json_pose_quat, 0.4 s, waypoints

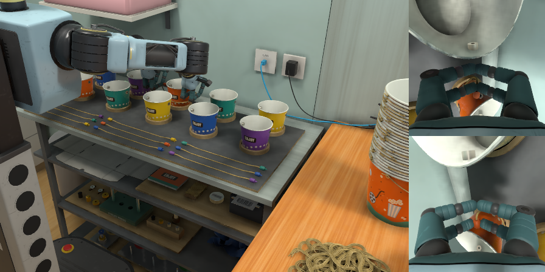R 651 -163 71, 50 9 -86, -87 7 -50, 0, tips 19 -7 108, 19 7 108, -19 12 109, -19 -12 109. L 651 15 75, 53 -6 -85, 84 -8 53, 0, tips 19 4 110, 19 -7 111, -19 -7 110, -19 7 110. Base. Camera -575 -930 707, 75 44 -50, 52 -86 1
{"right": {"position": [0.651, -0.163, 0.071], "rotation": [0.220, -0.667, 0.697, -0.145], "gripper": 0.000, "thumb": [0.019, -0.007, 0.108], "index": [0.019, 0.007, 0.108], "middle": [-0.019, 0.012, 0.109], "ring": [-0.019, -0.012, 0.109]}, "left": {"position": [0.651, 0.015, 0.075], "rotation": [0.208, 0.713, 0.645, 0.181], "gripper": 0.000, "thumb": [0.019, 0.004, 0.110], "index": [0.019, -0.007, 0.111], "middle": [-0.019, -0.007, 0.110], "ring": [-0.019, 0.007, 0.110]}, "base": [0.000, 0.000, 0.000]}

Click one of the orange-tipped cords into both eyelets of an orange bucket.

{"right": {"position": [0.652, -0.163, 0.071], "index": [0.019, 0.006, 0.108], "middle": [-0.019, 0.009, 0.107], "ring": [-0.019, -0.009, 0.107]}, "left": {"position": [0.657, 0.014, 0.075], "rotation": [0.207, 0.713, 0.645, 0.182], "thumb": [0.019, 0.000, 0.108], "index": [0.019, 0.000, 0.106], "middle": [-0.019, -0.001, 0.106], "ring": [-0.019, 0.001, 0.106]}}
